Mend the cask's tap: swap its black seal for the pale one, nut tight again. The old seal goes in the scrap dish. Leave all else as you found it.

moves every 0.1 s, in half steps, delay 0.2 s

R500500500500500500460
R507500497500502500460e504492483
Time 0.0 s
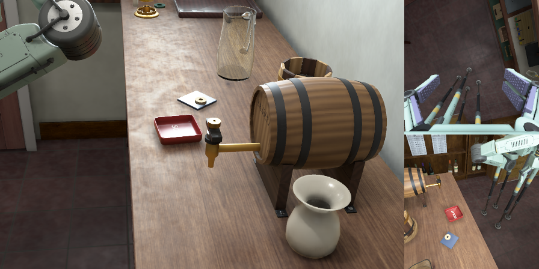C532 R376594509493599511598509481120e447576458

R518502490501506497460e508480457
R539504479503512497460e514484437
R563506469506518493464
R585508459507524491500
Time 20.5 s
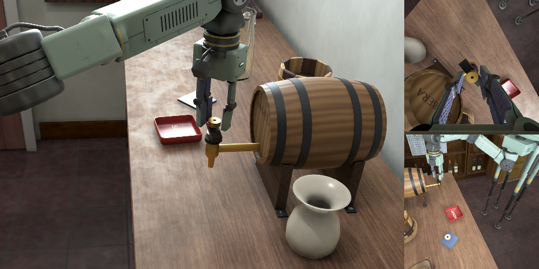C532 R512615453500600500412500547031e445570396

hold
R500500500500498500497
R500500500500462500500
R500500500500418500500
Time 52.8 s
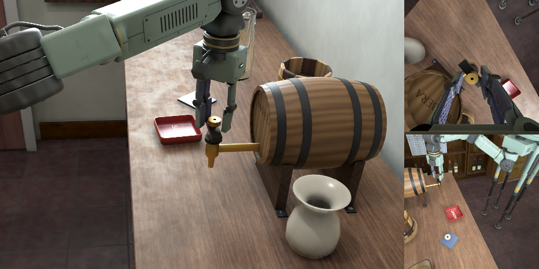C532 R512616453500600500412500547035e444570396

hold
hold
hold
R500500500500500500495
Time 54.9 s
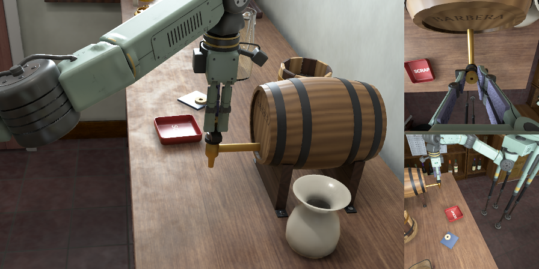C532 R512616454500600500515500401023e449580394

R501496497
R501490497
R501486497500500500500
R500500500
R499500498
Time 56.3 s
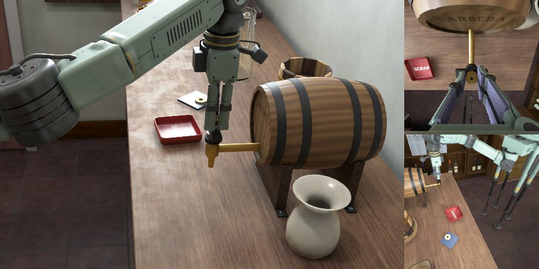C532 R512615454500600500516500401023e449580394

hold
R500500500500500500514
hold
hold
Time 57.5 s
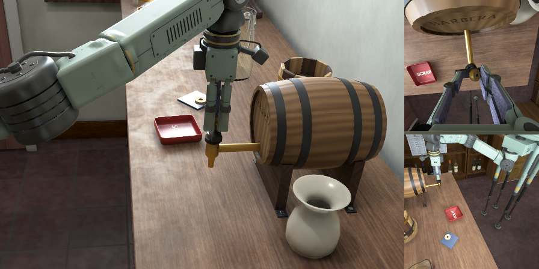C532 R512615453500600500497500400037e449579395

R500500500500604500500
R500500500500606500500
R500500500500606500500
R500500500500604500500
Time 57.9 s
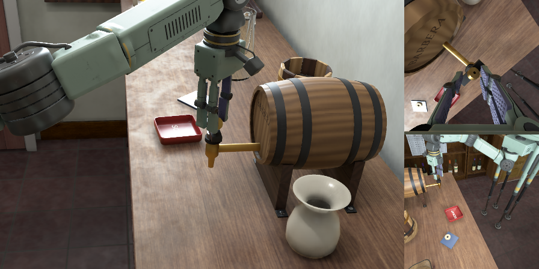C532 R512615453500600500431500427037e447576395

R500498500500604500500
R500498500500606500500
R500500500500606500500
R500500500500596500500
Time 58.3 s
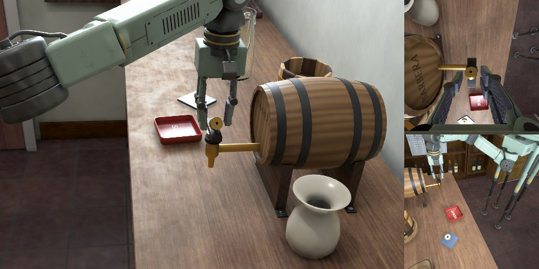C532 R512615453500600500400500493037e446572395

R500500500500562500500
hold
hold
R500500500500500500483
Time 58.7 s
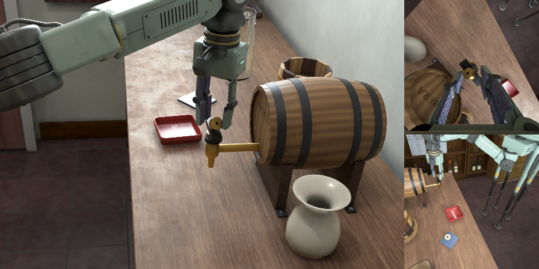C532 R512614453500600500412500547037e444569396

hold
hold
hold
hold
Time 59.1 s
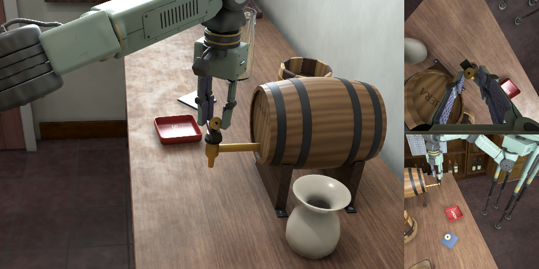C532 R513614453500600500412500548028e444569396

hold
R496502506501498502492
hold
R494502507501492502500
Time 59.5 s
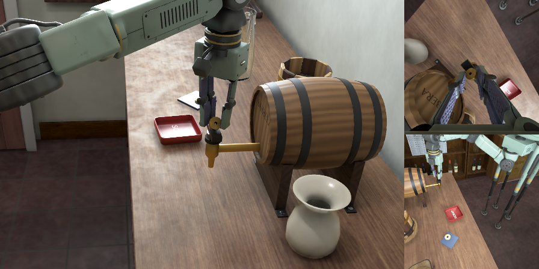C532 R513614452500600499412501548025e444569396

R494502507503458501504
R494502507501420502500
R494502507501398502500
R493502505500392504500
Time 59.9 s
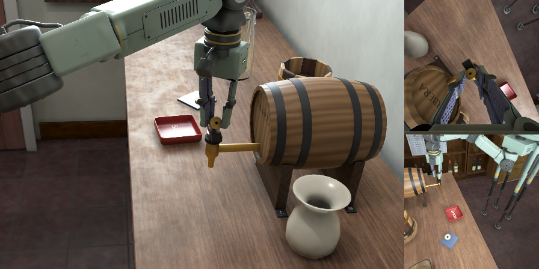C532 R513614453501600500405501531024e444569396

R493502503502392504500
R492502501500394504500
R492502501499392503500e511526495
R491502499497394503500
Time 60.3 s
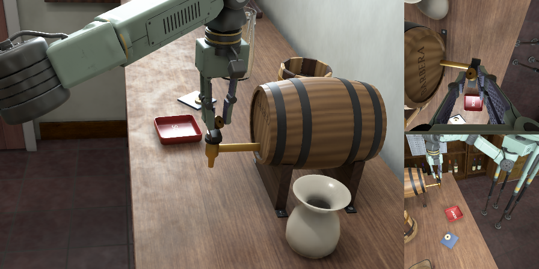C532 R514614453502600500409502459025e446573396

R490502498500394504500
R491502495498392505500
R493502494497392503500
R494502492496400502500
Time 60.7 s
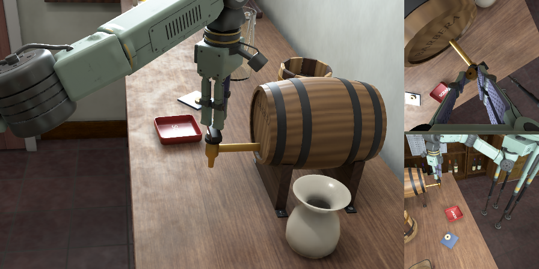C532 R513614454501600501460502408025e448577395

R494502492496436502500
R496502491497472503500
hold
hold
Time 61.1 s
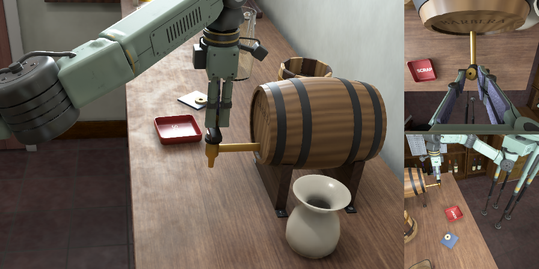C532 R513614455501600501515501401025e449579395

hold
R497498488
R497492488
R497488488
R497484488
hold
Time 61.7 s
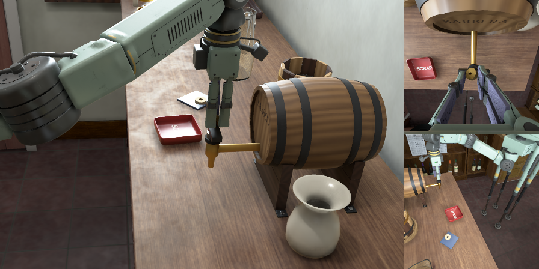C532 R513614455500600501517501401025e449580395

hold
hold
hold
hold
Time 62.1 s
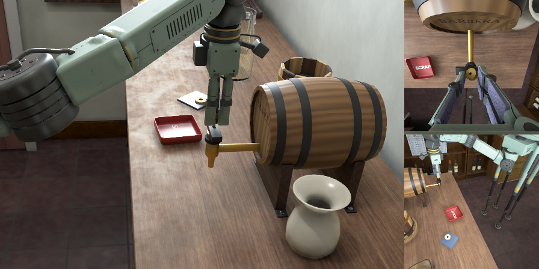C532 R512612453499600500516500401025e449578395

hold
R499492503501500497500
R495486504
R479486511502500490500
R461496521503500481500
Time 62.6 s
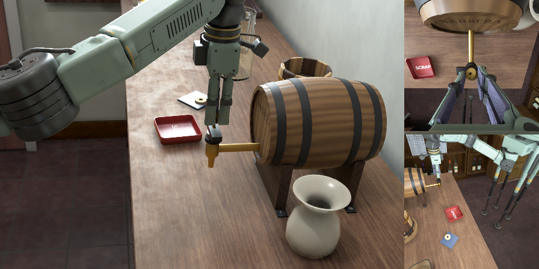C532 R512612453500600500517500401025e449578395

R442502531503500472500
R431512536505500472500
R431536536506500478500
R440560532505500487500
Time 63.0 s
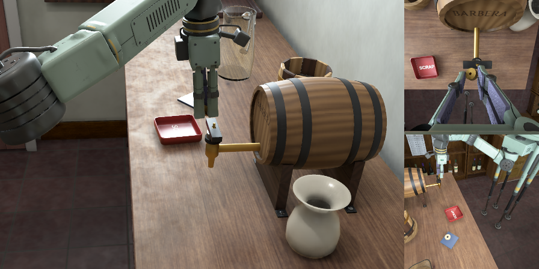C532 R505610457512599501516499401025e445576388

R449580528
R454592524500500500500e509534490
R459594522e512540493
R463598520
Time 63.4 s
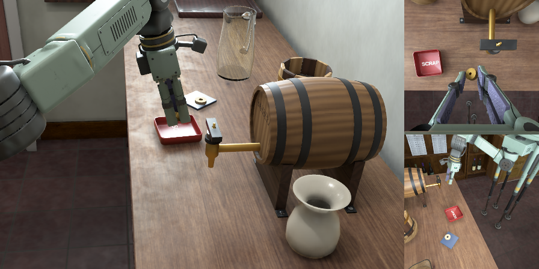C532 R492621464524597504516500401025e441578381

R471592514
R482582508
R491562504
R497540503
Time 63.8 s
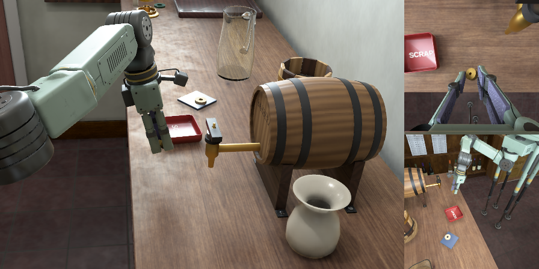C532 R485641468524597504516500401024e444586380

R498516501
hold
R500500500
hold
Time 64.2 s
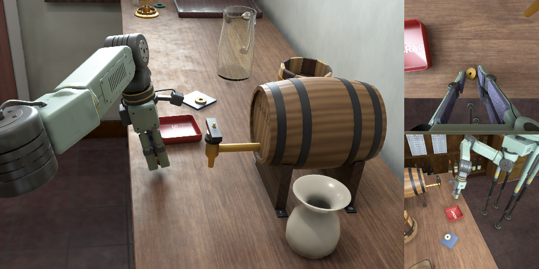C532 R484650469524597504516500401024e445590380

hold
R500502500
R499506498
R499510498
R500510500
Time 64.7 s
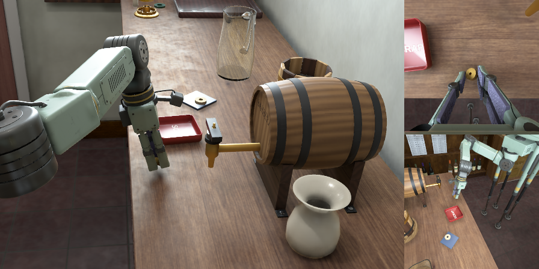C532 R484651469524597504516500401024e445590380

R500510500
R500508500
R500508500
R500500500
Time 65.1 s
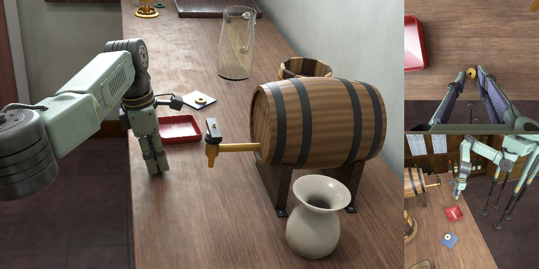C532 R484653469524597504516500401025e445591379

hold
hold
hold
hold
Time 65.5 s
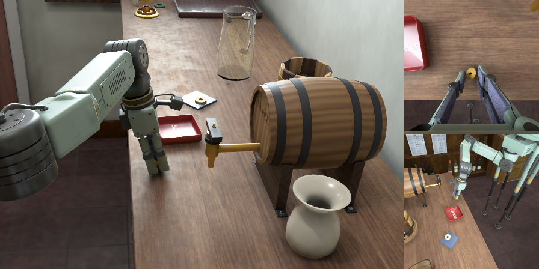C532 R484653469524597504516500401024e445591379

hold
R500500500500500500522
hold
hold
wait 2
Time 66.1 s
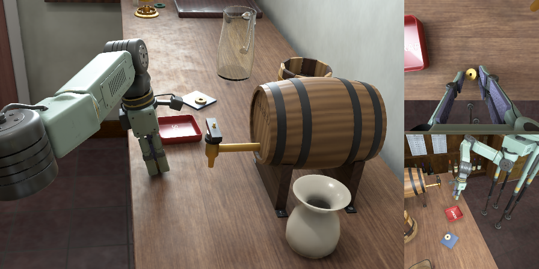C532 R484653469524597504516500401034e445591379

hold
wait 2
R500488500
R502472499500500500540
R504444494500500500540
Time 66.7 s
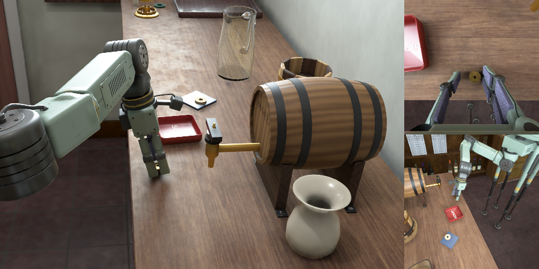C532 R484653469524597504516500401047e445591379

R508424483502500499540
R518410466501500497537
R528410453
R535408444
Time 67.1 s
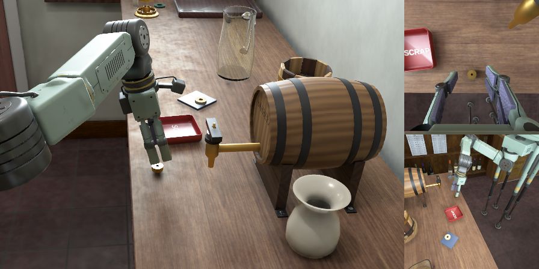C532 R485640467525597505516501401063e443586378

R535412444
R540422450499500498500
R546436461
R559464479
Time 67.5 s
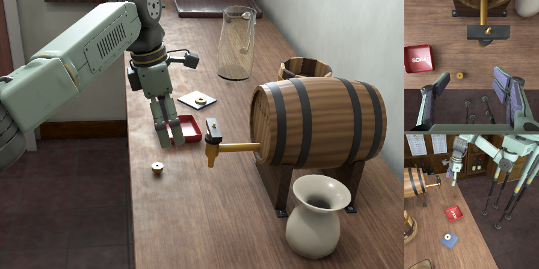C532 R491622456525597505517500401088e437580374

R566492496
R565510505
R556514509
R541514509
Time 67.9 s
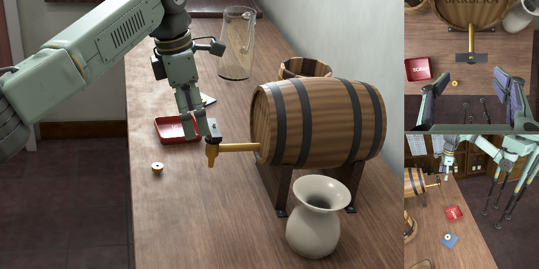C532 R504615452525597504517500401088e438578376

R527512506
R514508503
hold
hold
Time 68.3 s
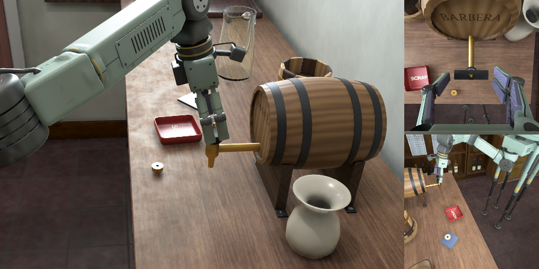C532 R511618453525597504517500401088e442580381

hold
R500500500500500500480
hold
hold
